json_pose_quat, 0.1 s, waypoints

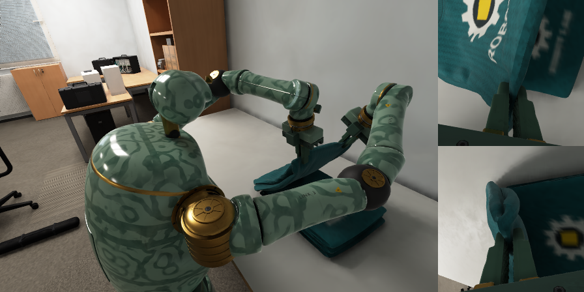R 676 -127 245, 7 50 -86, 0 -87 -50, 7. L 489 -119 248, 19 0 -98, 0 -100 0, 7. Base. Camera 18 -509 623, 38 79 -48, 88 -47 -9
{"right": {"position": [0.676, -0.127, 0.245], "rotation": [0.258, -0.965, 0.007, -0.034], "gripper": 0.007}, "left": {"position": [0.489, -0.119, 0.248], "rotation": [0.002, -0.996, -0.001, -0.095], "gripper": 0.007}, "base": [0.000, 0.000, 0.000]}

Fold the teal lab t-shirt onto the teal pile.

{"right": {"position": [0.676, -0.132, 0.239], "rotation": [0.259, -0.965, 0.009, -0.037], "gripper": 0.005}, "left": {"position": [0.490, -0.125, 0.243], "rotation": [0.002, -0.996, -0.001, -0.092], "gripper": 0.006}}
